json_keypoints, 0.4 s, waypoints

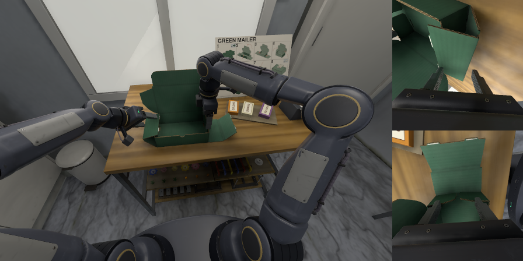R 478 -115 73, 1 0 -100, -100 3 -1, 75. L 510 130 65, 57 -46 -68, 2 84 -55, 62. Base. Camera 49 -10 486, 67 -9 -74, -14 -99 0
{"right": {"points": [476.6, -114.8, 193.1, 525.2, -115.9, 73.6, 430.4, -113.4, 72.7]}, "left": {"points": [441.5, 185.3, 147.0, 510.6, 164.3, 42.7, 508.9, 95.7, 87.8]}, "base": [0.0, 0.0, 0.000]}

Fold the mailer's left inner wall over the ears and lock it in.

{"right": {"points": [476.6, -114.4, 180.5, 524.8, -115.6, 60.7, 429.5, -113.1, 60.3]}, "left": {"points": [448.3, 196.5, 139.7, 512.4, 161.7, 36.0, 511.2, 98.9, 88.8]}}
